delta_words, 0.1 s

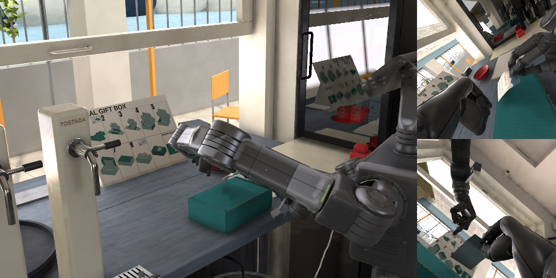R 97 573 1436, -73 18 67, -22 -98 2, 0, tips 15 42 123, 22 51 125, 4 51 124, -11 45 119, -27 50 110. L -14 578 1432, 8 96 26, -30 28 -91, 0, tips 21 -44 80, 17 -47 124, 6 -43 75, -10 -40 66, -22 -38 60. Base. Camera 729, -1 31 95, 100 2 0

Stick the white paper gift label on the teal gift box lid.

R left 1 away 1t503525488i497480490m501487492r500499500l499501500 L left 1 down 1 away 1 tipaway 0t500499500i500499501m500501500r500500500l500500500 B500500500
